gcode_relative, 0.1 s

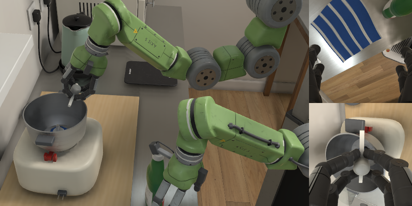R 568 -418 280, 34 -25 -91, -74 52 -42, 0, tips 19 -5 145, 18 10 145, -18 8 146, -18 -7 145. L 519 -16 198, 9 -4 -100, -94 -34 -7, 126, tips 18 74 147, 18 -74 147, -18 -74 147, -18 74 147. Base. Camera 921 388 925, -49 -62 -62, -81 58 6

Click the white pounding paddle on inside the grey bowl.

T1 G91 G1 X10.7 Y0.6 Z-7.8 A1.6 B2.8 C-0.3 S0.0
